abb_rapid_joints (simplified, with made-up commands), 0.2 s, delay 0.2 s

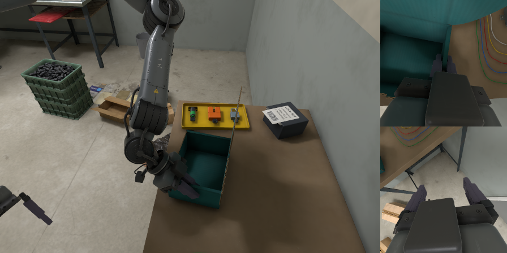R joints 12 59 -89 121 52 -47 46, 328 -234 117, 71 3 -71, 1 -100 -3, 94. L joints 54 17 -102 74 -26 -66 138, 555 100 65, 66 23 -72, 33 -94 0, 14. Torso joints 605. Base. Camera 729 -185 651, -39 59 -70, 83 56 1
T_ROB_R: MoveAbsJ [11.7,58.6,-89.5,121.0,52.3,-46.7,45.9], v10, fine, tool0;
T_ROB_R: g_MoveTo 94.0;
T_ROB_L: MoveAbsJ [54.0,16.9,-102.5,73.7,-25.9,-65.8,137.8], v10, fine, tool0;
T_ROB_L: g_MoveTo 13.7;
Set_torso [605.1];
Set_base [0.0,0.0,0.0];

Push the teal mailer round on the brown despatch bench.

T_ROB_L: MoveAbsJ [53.8,16.4,-102.7,73.7,-25.7,-66.1,137.6], v10, fine, tool0;
T_ROB_L: g_MoveTo 9.4;
